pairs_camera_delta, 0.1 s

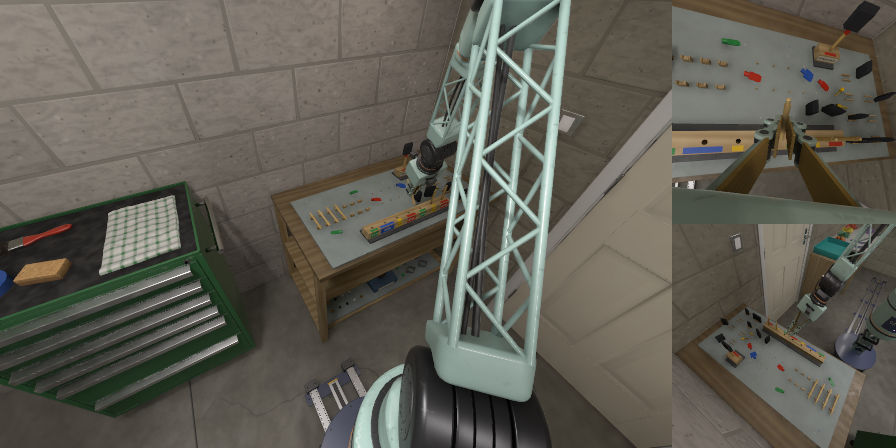R 345 -150 1146, 4 29 96, 92 -39 8, 9. Base. Camera 860, 0 -72 -70

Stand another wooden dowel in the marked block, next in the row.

position x=+38 y=+5 z=-2 rotation rx=+8.3 ry=-2.9 rz=+5.5 grip=-9 | base forward=+0 left=+0 turn_left=+0.0
